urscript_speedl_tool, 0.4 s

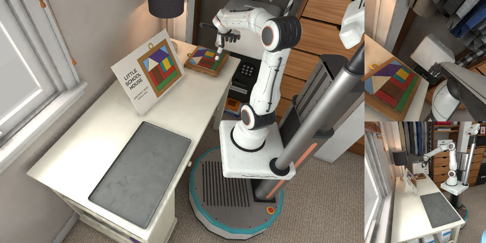R 260 831 1179, 5 100 -1, 43 -1 90, 136, tips 21 -39 162, 30 171 161, 6 172 162, -18 172 157, -40 167 131. Base. Camera 1760, 2 79 61, 100 -3 0

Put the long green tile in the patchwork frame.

halt
